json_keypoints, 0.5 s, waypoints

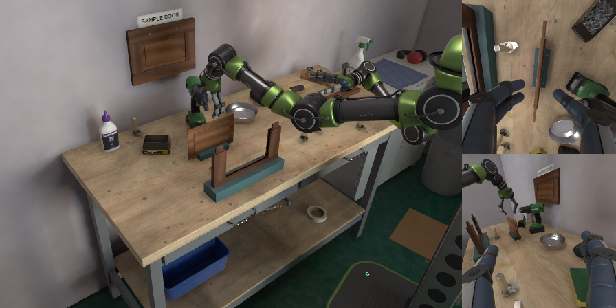R 600 -182 1103, 76 64 -10, 65 -76 0, 126, tips 0 -75 146, 12 74 147, -12 74 147. L 812 259 1091, -6 2 -100, 97 -24 -6, 45, tips 0 32 146, 12 -30 147, -12 -31 147. Base. Camera -10 1286 1859, 46 -66 -59, -80 -60 4
{"right": {"points": [508.7, -258.8, 1115.1, 552.8, -126.0, 1102.6, 647.1, -237.6, 1103.3], "thumb": [0.0, -74.9, 145.6], "index": [11.5, 73.6, 146.7], "middle": [-11.5, 73.6, 146.7]}, "left": {"points": [819.3, 257.3, 1210.5, 843.9, 251.5, 1088.8, 780.7, 267.3, 1092.7], "thumb": [0.0, 31.8, 145.5], "index": [11.5, -30.4, 146.9], "middle": [-11.5, -30.8, 147.0]}, "base": [0.0, 0.0, 0.000]}

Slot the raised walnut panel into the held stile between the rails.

{"left": {"points": [816.6, 259.7, 1183.8, 836.3, 254.9, 1062.3, 782.7, 268.8, 1065.7], "thumb": [0.0, 27.7, 145.6], "index": [11.5, -26.3, 146.7], "middle": [-11.5, -25.5, 147.0]}}
